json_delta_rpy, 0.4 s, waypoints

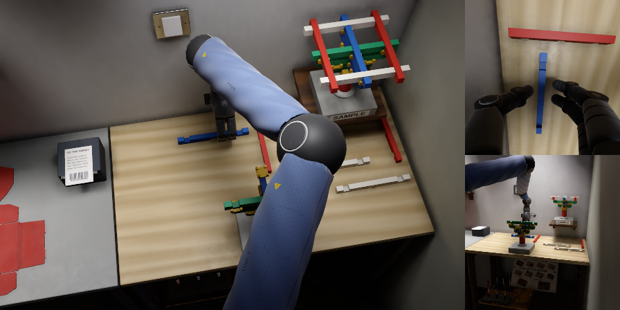R 900 -14 59, -5 -3 -100, -89 -44 6, 34, tips 0 -28 176, 15 27 178, -15 28 178. Base. Camera 169 -285 1343, 44 15 -88, 30 -95 -1

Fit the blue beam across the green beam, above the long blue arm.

{"arm": {"position": {"x": -0.3, "y": 0.9, "z": 0.1}, "rotation": {"roll": 0.0, "pitch": -0.1, "yaw": 0.0}, "grip": 0.17, "thumb": {"thumb_x": 0.0, "thumb_y": 3.5, "thumb_z": -0.1}, "index": {"index_x": 0.0, "index_y": -2.2, "index_z": -0.2}, "middle": {"middle_x": 0.0, "middle_y": -2.5, "middle_z": 0.2}}}
